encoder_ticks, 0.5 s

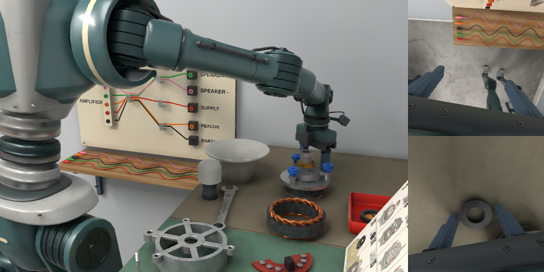R joints 70 42 -89 45 -92 70 33, 562 -426 18, 0 0 -100, -50 -86 0, 68. L joints 72 -23 59 101 103 116 110, 442 372 251, 0 0 -100, 0 -100 0, 110. Torso joints 497. Base. Camera -543 -737 481, 81 49 -31, 51 -86 -2
2840,2527,1035,2562,1002,2846,2429,68,2870,1783,2720,3193,3220,3363,3300,110,497,0,0,2048

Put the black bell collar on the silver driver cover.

2835,2523,1035,2555,1003,2841,2426,52,2870,1783,2720,3194,3220,3363,3300,110,497,0,0,2048
